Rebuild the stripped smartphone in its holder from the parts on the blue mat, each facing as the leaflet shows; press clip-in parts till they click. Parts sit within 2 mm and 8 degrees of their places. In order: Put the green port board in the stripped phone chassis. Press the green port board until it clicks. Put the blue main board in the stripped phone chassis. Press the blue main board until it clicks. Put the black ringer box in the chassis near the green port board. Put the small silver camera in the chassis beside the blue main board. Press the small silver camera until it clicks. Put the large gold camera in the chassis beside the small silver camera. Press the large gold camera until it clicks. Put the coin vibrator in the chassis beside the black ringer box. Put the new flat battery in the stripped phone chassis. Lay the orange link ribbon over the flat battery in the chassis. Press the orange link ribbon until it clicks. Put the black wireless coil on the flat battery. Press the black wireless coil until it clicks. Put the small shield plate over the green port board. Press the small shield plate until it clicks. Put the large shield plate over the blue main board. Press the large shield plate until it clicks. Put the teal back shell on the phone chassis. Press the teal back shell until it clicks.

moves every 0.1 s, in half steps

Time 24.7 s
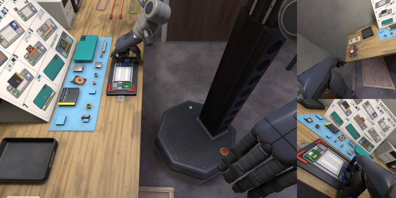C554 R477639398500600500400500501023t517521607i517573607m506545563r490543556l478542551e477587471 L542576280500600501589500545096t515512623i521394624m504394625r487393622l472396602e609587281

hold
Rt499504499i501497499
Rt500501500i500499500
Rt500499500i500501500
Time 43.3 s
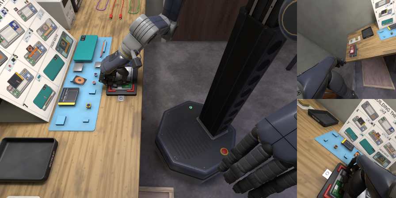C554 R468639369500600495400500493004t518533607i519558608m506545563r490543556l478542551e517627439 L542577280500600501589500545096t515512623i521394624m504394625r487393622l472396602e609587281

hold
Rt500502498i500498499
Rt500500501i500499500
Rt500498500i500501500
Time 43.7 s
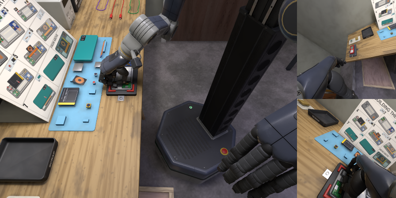C554 R468639369500600495400500493004t518533607i519559608m506545563r490543556l478542551e517627439 L542577280500600501589500545096t515512623i521394624m504394625r487393622l472396602e609587281

Rt500496501i500503500
Rt500496500i500504500
Rt500496501
Rt500497500
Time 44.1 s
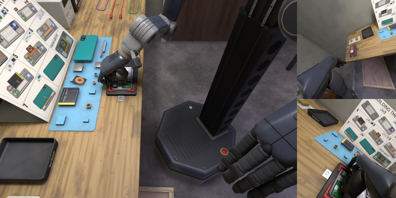C554 R468640369500600495400500493010t518529606i519563608m506545563r490543556l478542551e517627439 L542577280500600501589499545096t515512623i521394624m504394625r487393622l472396602e609587281

hold
R501496502t500498501
R501488502t500498501
R501482502t500501500i500501500m500499503r500499502l500499501
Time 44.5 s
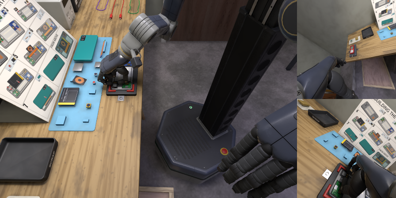C554 R468638369500600495400500493012t518527607i519563608m506545563r490543556l478542551e516626439 L542577280500600501589500545096t515512623i521394624m504394625r487393622l472396602e609587281

R501480502i499501500m500500506r500497503l501498505
R502482503i499501500m500500506r500499505l500499504
R501486502m500500506r500499503l501498504
R499492503t500501500m500499505r500501504l500499504
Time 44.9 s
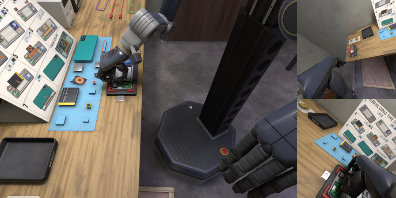C554 R468635369500600495400500493011t518529607i518564608m506544570r490541560l478540555e513626438 L542577280500600501589500545096t515512623i521394624m504394625r487393622l472396602e609587281

Rm500499504r500500504l501499504
Rl500501503
Rr500500502l500500502
Rl500500501
Rr500499501
Rr500499501
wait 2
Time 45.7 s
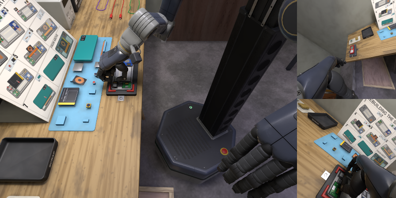C554 R468635369500600495400500493009t518530607i518564608m506543574r490540566l478539560e513625438 L542577280500600501589500545096t515512623i521394624m504394625r487393622l472396602e609587281

R495488507500502500500
R485476513502502499500
R462478526503504501500
R442488543504508500500
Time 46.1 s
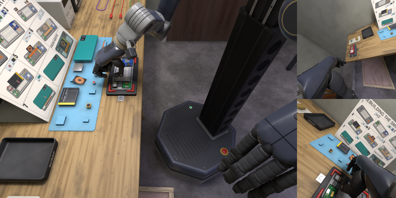C554 R463631372500600497400500495009t518530607i518564608m506543574r490540566l478539560e509624437 L542577280500600501589500545096t515512623i521394624m504394625r487393622l472396602e609587281

R430502552504508500500
R433514548504508500500e492496518
R451518535e496498516
R474518522501502502500
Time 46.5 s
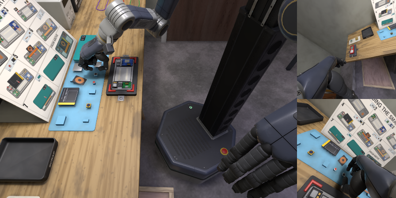C554 R449634382501600500400501500009t518530607i518564608m506543574r490540566l478539560e507623441 L542577280500600501589500545096t515512623i521394624m504394625r487393622l472396602e609587281

R490512510501502502500
hold
R501500502
hold
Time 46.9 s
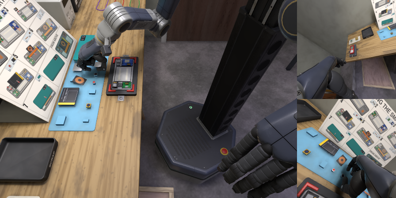C554 R448635383500600500400500501009t518530607i518564608m506543574r490540566l478539560e508624441 L542577280500600501589500545096t515512623i521394624m504394625r487393622l472396602e609587281

hold
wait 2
R501504502500504500500
R501510502500508500500
R501518502500512500500
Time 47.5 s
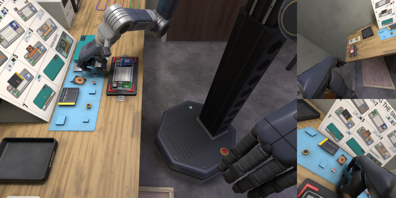C554 R448636383500600500400500504009t518530607i518564608m506543574r490540566l478539560e509624441 L542577280500600501589500545096t515512623i521394624m504394625r487393622l472396602e609587281

R501522502500516500500
R501520502498514501500
R502514503498508501500
hold
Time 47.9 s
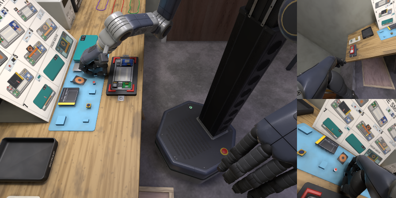C554 R448641383500600500401500513009t518530607i518564608m506543574r490540566l478539560e511625440 L542577280500600501589499545096t515512623i521394624m504394625r487393622l472396602e609587281

hold
hold
Rt500505500i501495500
hold
Ri500495500
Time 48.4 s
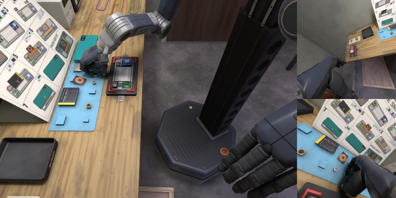C554 R448641383500600500401500514003t518534607i519560608m506543574r490540566l478539560e511625440 L542577280500600501589500545096t515512623i521394624m504394625r487393622l472396602e609587281

Ri500495500
Ri500495500
Ri500499500
R501500502t500500498i501498498l501500499
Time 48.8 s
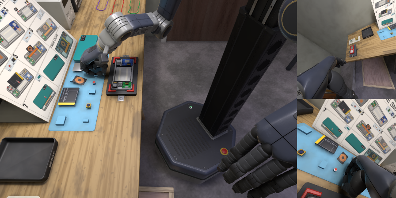C554 R448641383500600500401500513002t518534607i518558609m506543574r490540566l478539560e511625440 L542577280500600501589500545096t515512623i521394624m504394625r487393622l472396602e609587281

Rt500502498i501497497m500500497r500500497l501500497
hold
Rt500503499i500496499m500500497r500500497l501500497
Rm500500497r500500497l501500497
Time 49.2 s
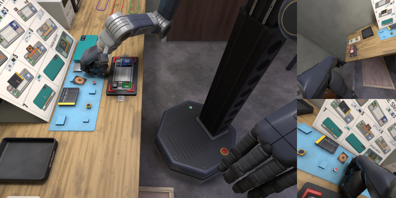C554 R448641383500600500401500513001t518534606i518557608m507543570r490540562l479539556e511625440 L542577280500600501589500545096t515512623i521394624m504394625r487393622l472396602e609587281

Rt500503499m500500497
Rm500500497r500500497l500501498
R501498502m500500497r500501498
R501494502
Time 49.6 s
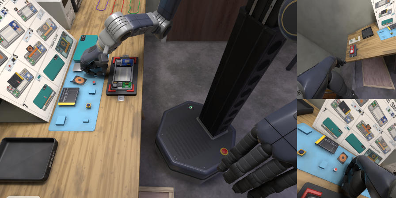C554 R448641383500600500401500513001t518534606i518557608m507543566r490541559l479540554e510625440 L542577280500600501589500545096t515512623i521394624m504394625r487393622l472396602e609587281

R502486503m500501498r499501498l500501499
R506474506
R523466517500496500500
R552464535500490500500
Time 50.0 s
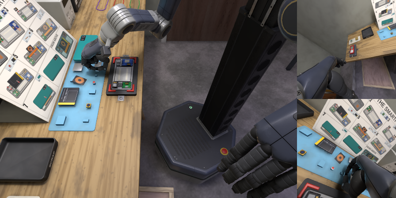C554 R452635385500600500401500511002t518534606i518557608m507544565r490541558l479541553e510625440 L541577280500600501589499545096t515512623i521394624m504394625r487393622l472396602e609587281

R571478547500486500500
R576498548500486500500
R565512541500488500500
R544518528502492499500
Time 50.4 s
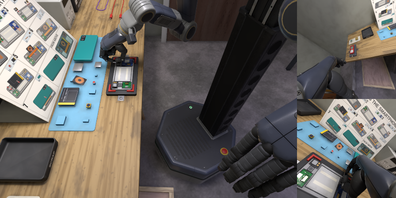C554 R467634394500600499400500502002t518534606i518557608m507544565r490541558l479541553e536629439 L542576280500600501589500545096t515512623i521394624m504394625r487393622l472396602e609587281

R523520517
hold
R502504503
hold
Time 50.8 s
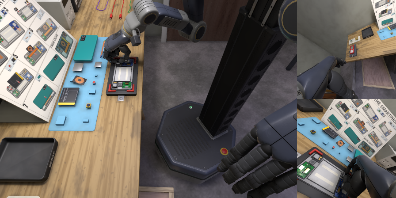C554 R468637395500600500400500501002t518534606i518557608m507544565r490541558l479541553e546628437 L541577280500600501589499545096t515512623i521394624m504394625r487393622l472396602e609587281

R501500502
hold
hold
hold
R499502503
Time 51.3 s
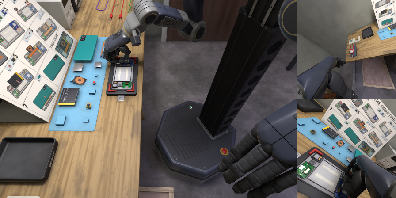C554 R468637395500600500400500501002t518534606i518557608m507544565r490541558l479541553e545628437 L542577280500600501589500545096t515512623i521394624m504394625r487393622l472396602e609587281

R499504503
R500508504498500501500
R500510504
R501508502
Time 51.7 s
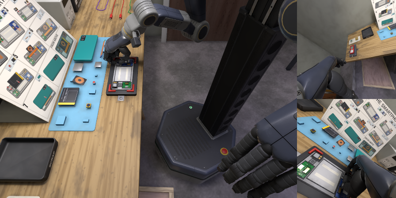C554 R468639396500600500400500501002t518534606i518557608m507544565r490541558l479541553e548627436 L542577280500600501589500545096t515512623i521394624m504394625r487393622l472396602e609587281

R501506502
hold
hold
Rt500502499r500501499
Rt500501500i500499500r500501500
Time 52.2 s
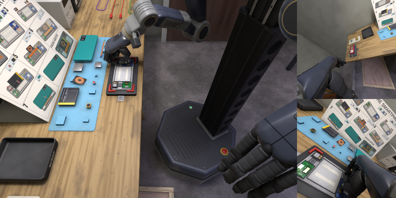C554 R468639396500600500400500501002t518534606i518557608m507544565r490541558l479541553e549627436 L542577280500600501589500545096t515512623i521394624m504394625r487393622l472396602e609587281

Rt500499500i500501500r500499500
Rt500498500i500502500r500499500
Rt500496501i499504500
Rt500497500i499505500m500500501r500500501l500500501
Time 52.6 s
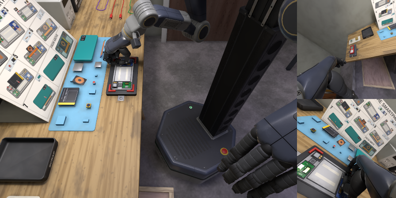C554 R468639396500600500400500501005t518532606i518560608m507544565r490541558l479541553e549627436 L542577280500600501589499545096t515512623i521394624m504394625r487393622l472396602e609587281

Rt500499500m500499503r500500502
Rl500500502
R501498502m500500502r500500502
R501494502
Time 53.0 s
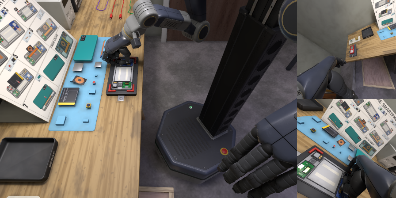C554 R468639396500600500400500501007t518531606i518562608m507543568r490541560l478541555e549627436 L542577280500600501589500545096t515512623i521394624m504394625r487393622l472396602e609587281

R502488503m500500502r500500502l500500501
R509484504501500497500t500501500m500500504r500500502l500500502
R516484504500500493500m500500505r500499504
R520494507499500491500r500499503l500500502
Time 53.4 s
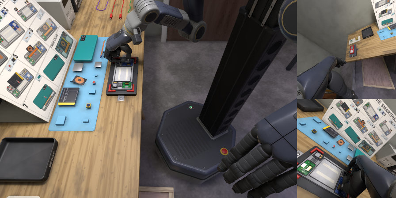C554 R470636396502600500400502501007t518532606i518562608m507543572r490540563l478541556e546628437 L542577280500600501589500545096t515512623i521394624m504394625r487393622l472396602e609587281

R522504506499500491500r500500502
R514508504499500494500m500500501r500500502
R504512502l501500501
R502516503r500500501
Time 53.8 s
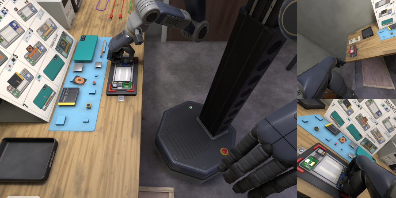C554 R473638396506600499400506501006t518532606i518562608m507543574r490540566l478541558e548627437 L542577280500600501589500545096t515512623i521394624m504394625r487393622l472396602e609587281

R502516503e525496488
R501520502l500499501e524496489
R504524502
hold
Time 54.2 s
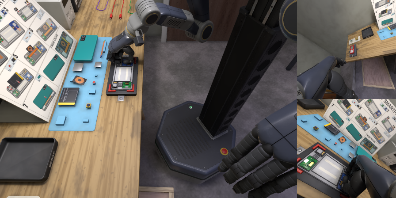C554 R472639396504600499400504501005t518532606i518560605m507543574r490540566l478540559e552626435 L542577280500600501589500545096t515512623i521394624m504394625r487393622l472396602e609587281

Ri499502504
R505518501i499503505
Ri499503506
R505516501t499496500i498508506
R505504501i498509507
R504490500i498510507
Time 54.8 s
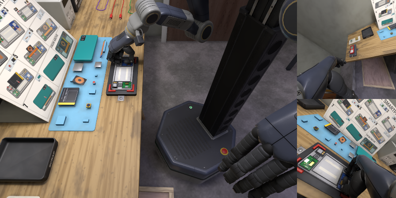C554 R472639396505600499400505501007t517530606i518561605m507544574r490540566l478540559e551627435 L542577280500600501589500545096t515512623i521394624m504394625r487393622l472396602e609587281

R498482492i498510505
R488478479
R477478456501500502500i500499498
R465480430i501495497e340488518
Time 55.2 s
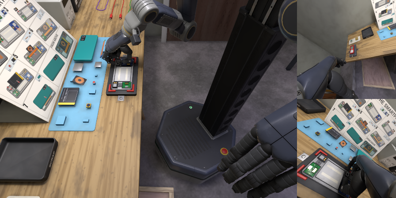C554 R470634390505600500400505501014t517528606i516571611m507544574r490540566l478540559e531629441 L542576280500600501589500545096t515512623i521394624m504394625r487393622l472396602e609587281

R454486411499500503500i501495497e341472488
R449490395498498504500
R445494393499500505500
R447498392499500505500
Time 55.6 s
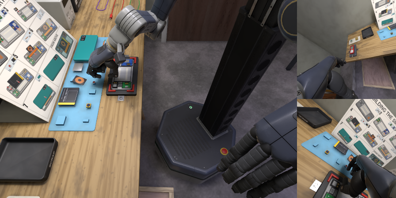C554 R459632368503600500400503501012t517528606i517567608m507544574r490540566l478540559e500621433 L541577280500600501589499545096t515512623i521394624m504394625r487393622l472396602e609587281

R452502401
R456506415498498504500
R468512440
R480514465
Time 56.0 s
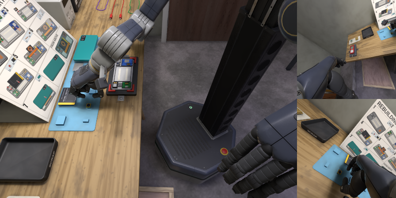C554 R450633350501600500400501500012t517528606i517567608m507544574r490540566l478540559e490612420 L542577280500600501589500545096t515512623i521394624m504394625r487393622l472396602e609587281

R489510485499500503500
hold
hold
hold
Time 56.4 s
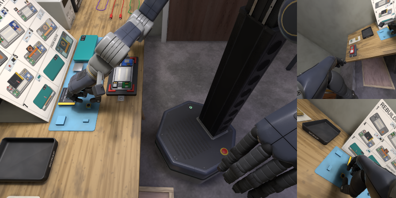C554 R448635346500600500400500500012t517528606i517566608m507544574r490540566l478540559e490612419 L542577280500600501589500545096t515512623i521394624m504394625r487393622l472396602e609587281

hold
hold
R501500502
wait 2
R501504502
R499510503
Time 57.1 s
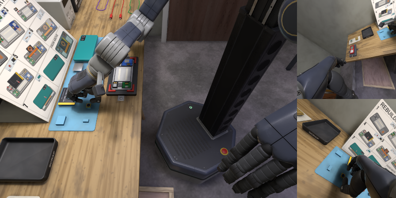C554 R448636346500600500400500500012t517528606i517566608m507544574r490540566l478540559e490612419 L542577280500600501589500545096t515512623i521394624m504394625r487393622l472396602e609587281

R500518504
R500524504e502504508
R501520502
R501512502
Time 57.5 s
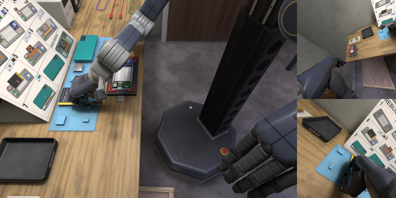C554 R448640346500600500400500500012t517528606i517566608m507544574r490540566l478540559e491613420 L542577280500600501589500545096t515512623i521394624m504394625r487393622l472396602e609587281

R501506502
hold
hold
Rt501502500i501495500
Rt501503500
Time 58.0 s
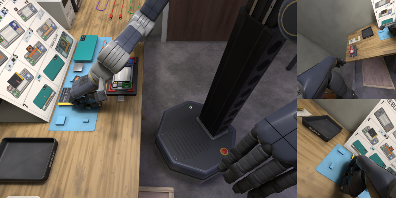C554 R448641346500600500400500500012t517528606i517566608m507544574r490540566l478540559e491613420 L542577280500600501589500545096t515512623i521394624m504394625r487393622l472396602e609587281

Ri501495500
Rt500503500i500495500
Ri501495500
Rt500503500i501495500
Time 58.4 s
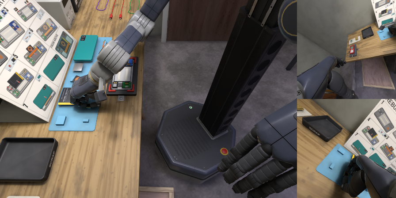C554 R448641346500600500400500500004t518532607i518559608m507544574r490540566l478540559e491613420 L542577280500600501589500545096t515512623i521394624m504394625r487393622l472396602e609587281

Rt500499499i500499499
Rt500501498i500497497m500500499r500500498l501500499
Rt500503498m500500497r500500497l501500497
Ri501496499r500500497
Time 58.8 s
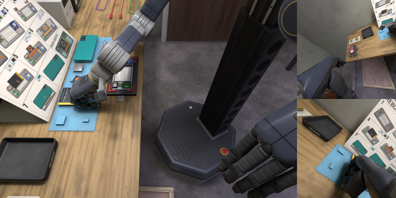C554 R448641346500600500400500500004t518532606i518558607m507544573r490540565l479540559e491613420 L542577280500600501589500545096t515512623i521394624m504394625r487393622l472396602e609587281

Rm500500497r500500497l500500498
Rm500500497r500500497l500500498
Ri500495497m500500497r500500497l500500498
hold
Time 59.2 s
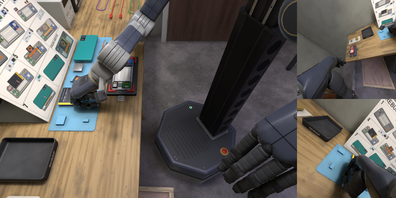C554 R448641346500600500400500500003t518533606i519558609m507544569r490540561l479540555e491613420 L542577280500600501589500545096t515512623i521394624m504394625r487393622l472396602e609587281

R499496503m500500497r500501498l500501498
R500490504
R504480511
R510472525m500501498r500501499l500501499
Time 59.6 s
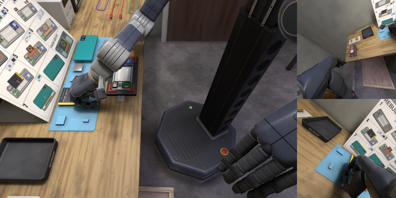C554 R448639347500600500400500500003t518533607i518558608m507544566r490541559l478541553e491613420 L542577280500600501589499545096t515512623i521394624m504394625r487393622l472396602e609587281

R521468553
R533472585
R541480608r499501499
R547490621e573544575
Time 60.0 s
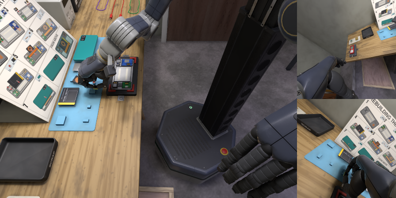C554 R453633360499600500400499500004t518533607i518558608m507545564r490541558l478541552e498619431 L542577280500600501589499545096t515512623i521394624m504394625r487393622l472396602e609587281

R548498627
R548504623
R542510610
R537512592500500500500
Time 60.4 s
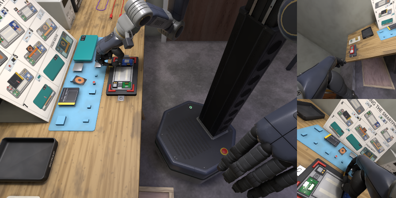C554 R464633390500600499400500500004t518533607i518558608m507545564r490542558l478542552e529628441 L542576280500600501589499545096t515512623i521394624m504394625r487393622l472396602e609587281

R528516569
R518518547503500501500e594486471
R508514526e543490491
R502508511
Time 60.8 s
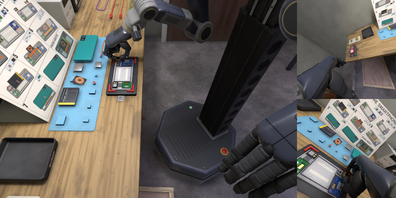C554 R468637400499600499400499500004t518533607i518558608m507545564r490542558l478542552e552627435 L542577280500600501589499545096t515512623i521394624m504394625r487393622l472396602e609587281

hold
hold
hold
hold
hold
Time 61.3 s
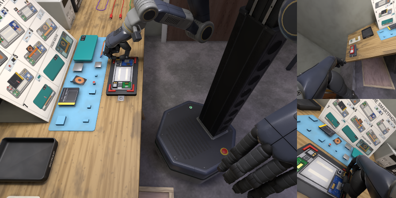C554 R468637401499600500400499500004t518533607i518558608m507545564r490542558l478542552e553626435 L542577280500600501589500545096t515512623i521394624m504394625r487393622l472396602e609587281

R501502502
R501504502
R501508502
R499510503501500497500
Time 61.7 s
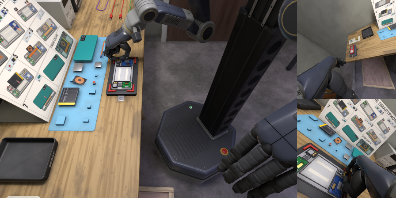C554 R468638400499600500400499500004t518533607i518558608m507545564r490542558l478542552e554626434 L542577280500600501589499545096t515512623i521394624m504394625r487393622l472396602e609587281

R499508503
hold
R501502502
hold
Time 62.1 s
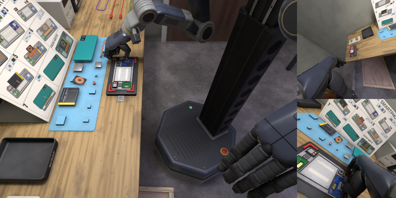C554 R468639401501600500400501500004t518533607i518558608m507545564r490542558l478542552e553626434 L542577280500600501589500545096t515512623i521394624m504394625r487393622l472396602e609587281

hold
Ri501497499
Rt500501500i500499500
Rt500499500i500501500
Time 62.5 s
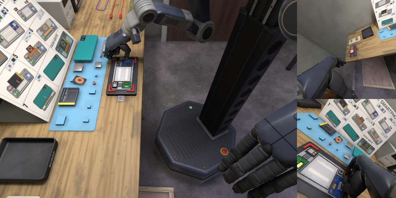C554 R468639400501600500400501500004t518533607i518558608m507545564r490542558l478542552e553626434 L542577280500600501589500545096t515512623i521394624m504394625r487393622l472396602e609587281

Rt500497500i500502500
Rt500496501i499504500
hold
Rt500497501
